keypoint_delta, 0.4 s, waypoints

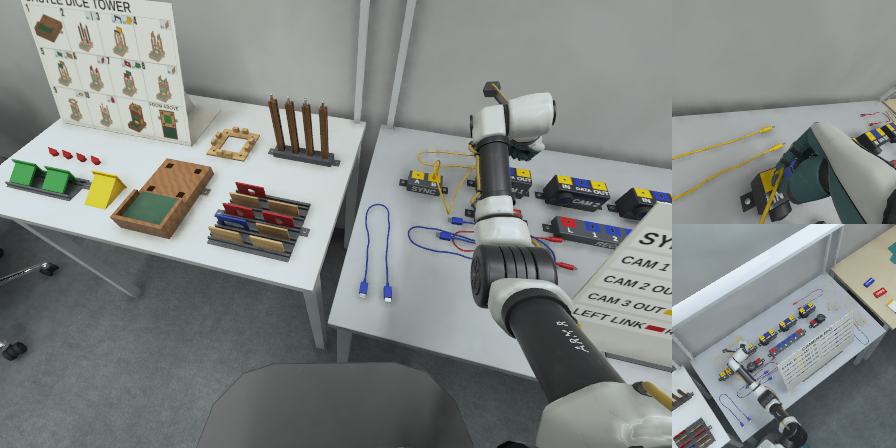R 414 516 570, -11 98 18, 86 0 51, 0, tips 15 35 125, 17 54 126, 6 44 74, -10 40 66, -21 39 60. Base. Head -1 51. Camera 1395, 0 82 57, 100 0 0

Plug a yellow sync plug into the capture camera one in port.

R499509500t502520492i503479491m500500497r500500497l500500497
